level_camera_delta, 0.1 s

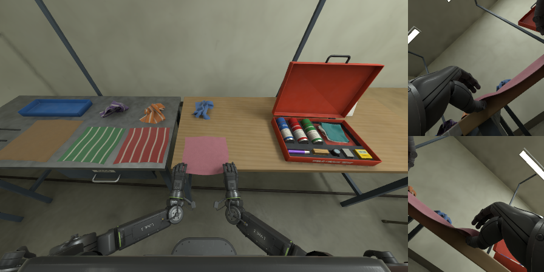R 103 616 324, -7 42 90, -3 -91 42, 25, tips 13 19 104, 18 57 105, 4 57 105, -10 57 102, -23 75 91. L -94 617 324, 9 42 90, -4 91 -42, 26, tips 13 -18 105, 18 -57 105, 3 -57 105, -10 -57 103, -24 -57 92. Base. Head 0 49. Camera 636, 0 75 66, 100 0 0

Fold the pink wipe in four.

R501505498500500500492t500504500i500496500m500495500r500494500l500500500 L500504498500500500491t500495500i500505500m500505500r500506500l500505500 B500500500 E501500
